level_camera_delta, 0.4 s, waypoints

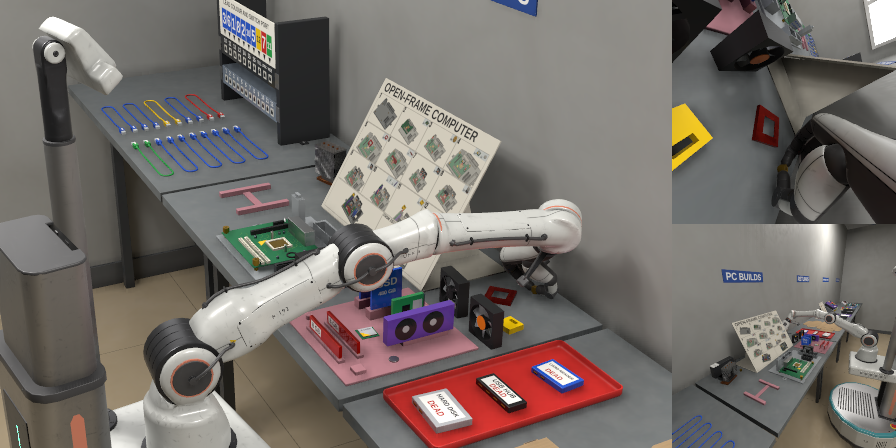R 432 1085 1988, 40 87 30, -59 0 81, 0, tips 23 50 154, 26 80 156, 9 64 88, -14 61 79, -31 60 72. Base. Camera 1888, 0 42 91, 100 0 0

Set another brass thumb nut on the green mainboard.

R485465490500501500499t504509496i501492496m500500500r499501499l501500501 B500500500
